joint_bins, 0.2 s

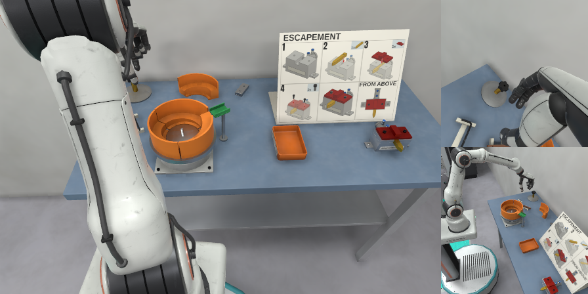R joints -21 18 96 -19 35 -2, 690 227 1038, 1 -9 -100, 94 34 -2, 57, tips 21 27 177, 33 106 178, 9 105 178, -14 57 94, -30 55 84. Torso joints 522. Base. Camera -69 -130 1538, 67 7 -74, 8 -100 -1

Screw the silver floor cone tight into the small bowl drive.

121 144 111 92 139 185 105 128 128 128 128 128 128 128 128 128 128 128 128 128 128 128 128 128 128 128
